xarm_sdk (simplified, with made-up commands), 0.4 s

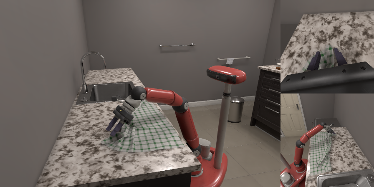R 602 -236 969, 65 -30 -70, -42 -91 0, 45. Camera 1134 317 1415, -77 -54 -33, -57 82 -3
arm.set_servo_cartesian([601.7, -235.7, 968.6, -180.0, -45.4, -24.9])
arm.set_gripper_position(350)

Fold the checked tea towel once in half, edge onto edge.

arm.set_servo_cartesian([606.3, -238.5, 964.5, -180.2, -45.2, -28.0])
